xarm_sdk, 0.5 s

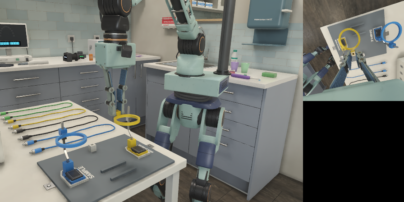R 630 -1 151, 1 0 -100, 95 -32 1, 15. Camera 1163 403 367, -84 -46 -28, -48 88 2
arm.set_servo_cartesian([629.6, -0.9, 151.4, 179.4, -0.2, 71.1])
arm.set_gripper_position(93)

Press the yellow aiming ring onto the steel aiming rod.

arm.set_servo_cartesian([570.2, -0.2, 175.2, 180.0, 0.1, 71.1])
arm.set_gripper_position(0)
